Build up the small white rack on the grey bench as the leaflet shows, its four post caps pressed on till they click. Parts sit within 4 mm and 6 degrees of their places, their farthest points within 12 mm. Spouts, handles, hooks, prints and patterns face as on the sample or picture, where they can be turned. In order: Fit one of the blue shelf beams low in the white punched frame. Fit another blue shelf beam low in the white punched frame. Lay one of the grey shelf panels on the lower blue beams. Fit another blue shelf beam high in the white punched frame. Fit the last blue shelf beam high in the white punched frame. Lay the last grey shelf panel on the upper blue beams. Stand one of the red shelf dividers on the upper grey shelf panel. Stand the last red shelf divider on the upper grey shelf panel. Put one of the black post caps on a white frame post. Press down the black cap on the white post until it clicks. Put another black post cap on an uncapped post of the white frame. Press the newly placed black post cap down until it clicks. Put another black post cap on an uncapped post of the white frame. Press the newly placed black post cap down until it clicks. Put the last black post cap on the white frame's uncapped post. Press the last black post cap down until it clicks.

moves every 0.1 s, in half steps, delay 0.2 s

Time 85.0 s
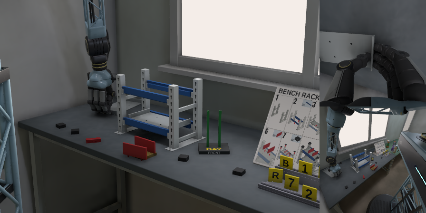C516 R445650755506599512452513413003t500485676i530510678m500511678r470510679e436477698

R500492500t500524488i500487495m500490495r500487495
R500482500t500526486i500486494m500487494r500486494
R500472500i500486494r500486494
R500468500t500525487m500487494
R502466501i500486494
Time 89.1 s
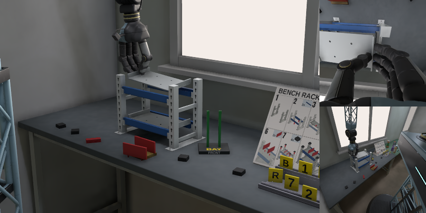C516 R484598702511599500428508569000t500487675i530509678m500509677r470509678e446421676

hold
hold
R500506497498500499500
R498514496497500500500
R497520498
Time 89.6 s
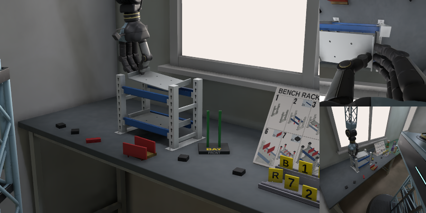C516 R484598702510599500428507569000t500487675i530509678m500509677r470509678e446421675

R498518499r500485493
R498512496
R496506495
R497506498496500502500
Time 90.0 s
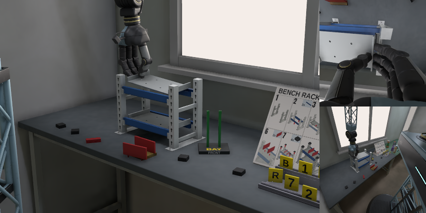C516 R483601702510600499428508569000t500487675i530509678m500509677r470509678e447424676

R500508500494498505500
R502512504495500506500
R503516502498500506500
R502520501501500506500
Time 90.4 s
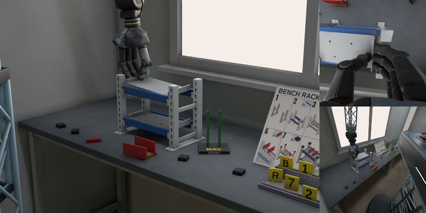C516 R483603701508600497427508568000t500487675i530509678m500509677r470509678e448426677

R502518501502500504500
R500510500503500502500
R498502499t500524488i500485493
hold
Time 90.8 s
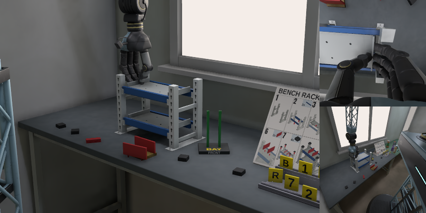C516 R483607702504600496427505568000t500487675i530509678m500509677r470509678e452430675

hold
Rt500518491i500488495m500490496r500489495
Rt500506498i500496499m500497499r500496499
Rt500499500i500501500m500501500r500501500
hold
Rt500499500i500501500m500501500
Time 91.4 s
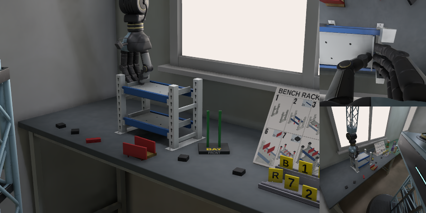C516 R483607702504600497427505568000t500486675i530510678m500510678r470510678e453430674

Rr500501500
Rt500497500i500503500m500503500r500503500
Rt500492500i500509500m500507500r500509500
Rt500491501i500508500m500507500r500508500
Rt500490501i500505500r500505500
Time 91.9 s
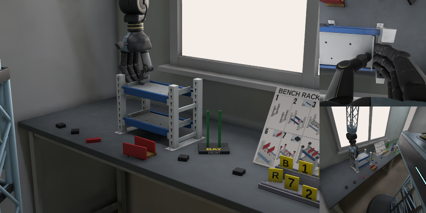C516 R483607702503600497427504568005t500484675i530513678m500513678r470513678e453430674

R500500500t500492501
R500494500t500493501
R500482500m500501500
R500468500t500501500
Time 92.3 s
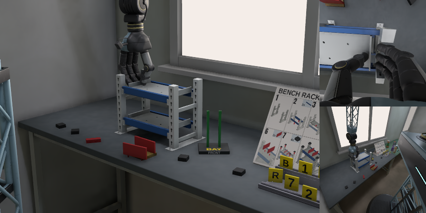C516 R483607702503600497427504568020t500475676i530519678m500519678r470519678e453430674

R500462500t500505500
R500476500
R500492500t500504500
hold
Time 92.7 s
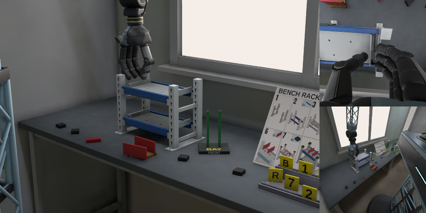C516 R483601702504600498427504568021t500475676i530519678m500519678r470519678e452425672

hold
hold
Rt500497502i500505502m500503502r500506502
Rt500481506i500521505m500520505r500521505
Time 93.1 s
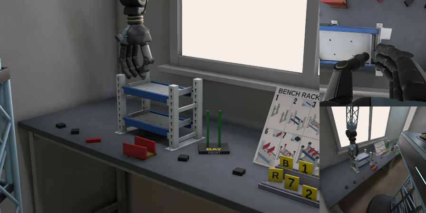C516 R483600702503600497427504568018t500478676i530519678m500519678r470519678e452424672

Rt500454507i500570499m500544506r500571499
Rt500442501i500582488m500555500r500582488
Rt500450495i500567481m500550494r500567480
Ri500534484
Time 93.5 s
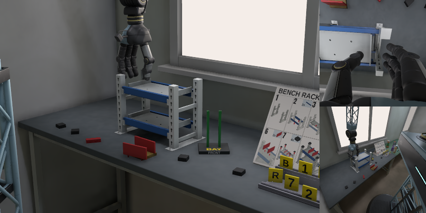C516 R483601702503600497427504568076t500451684i530565684m500550685r470565684e452424672

Rt500482494i500516490m500515496r500517489
Rt500489496i500514489r500511492
Rt500495498r500509494
R500492497500502500500t500502499m500496500r500507494
